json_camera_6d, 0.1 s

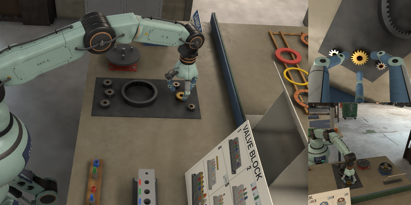R 112 -45 1519, -7 74 67, -15 -67 72, 61, tips 0 -38 147, 33 19 146, -33 19 146. Base. Camera 1893, 7 -73 -68
{"arm": {"position": [0.112, -0.045, 1.519], "rotation": [-0.986, 0.050, -0.159, -0.151, -0.672, 0.725], "gripper": 0.061, "thumb": [0.000, -0.038, 0.147], "index": [0.033, 0.019, 0.146], "middle": [-0.033, 0.019, 0.146]}, "base": [0.000, 0.000, 0.000]}

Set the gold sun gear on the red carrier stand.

{"arm": {"position": [0.111, -0.028, 1.534], "rotation": [-0.982, 0.068, -0.176, -0.176, -0.671, 0.721], "gripper": 0.061, "thumb": [0.000, -0.038, 0.146], "index": [0.033, 0.019, 0.146], "middle": [-0.033, 0.019, 0.146]}, "base": [0.000, 0.000, 0.000]}
